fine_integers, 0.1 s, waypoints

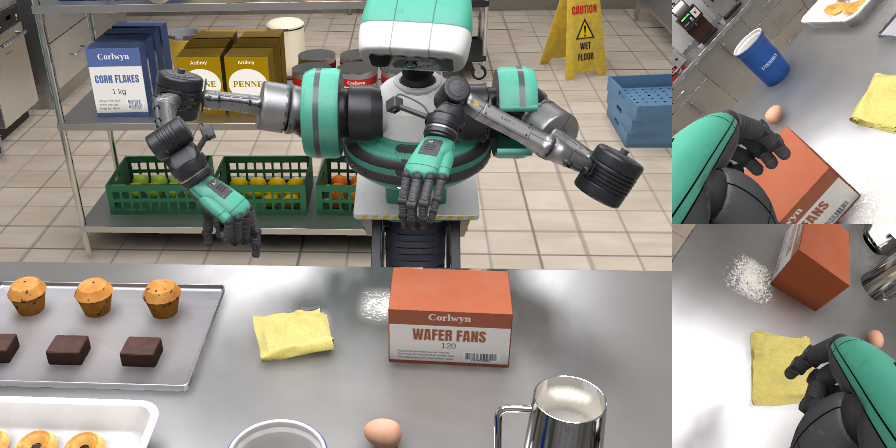R 467 -331 144, -2 -8 -100, 26 96 -8, 53, tips 15 0 124, 15 94 126, 7 43 74, -10 40 66, -21 39 59. L 437 -4 194, 16 -6 -99, -92 34 -17, 60, tips 15 -9 125, 21 -84 126, 4 -84 126, -13 -84 122, -27 -87 109. Camera 1702 -12 872, -87 -9 -48, -8 100 -4
46712,-33063,14360,-4080,-31068,1304,5332,1517,28,12440,1504,9372,12571,664,4349,7369,-953,3988,6598,-2127,3943,5918,43687,-370,19417,-17351,24942,-2182,5962,1487,-941,12478,2081,-8430,12570,380,-8377,12563,-1267,-8425,12193,-2726,-8711,10934

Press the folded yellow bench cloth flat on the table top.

45363,-33815,18144,-4740,-31015,364,5416,1532,-92,12431,1511,9446,12565,662,4340,7314,-957,3980,6598,-2127,3944,5859,43731,-359,19409,-17351,24939,-2177,5868,1495,-950,12480,2077,-8448,12570,384,-8388,12562,-1272,-8415,12193,-2722,-8646,10919
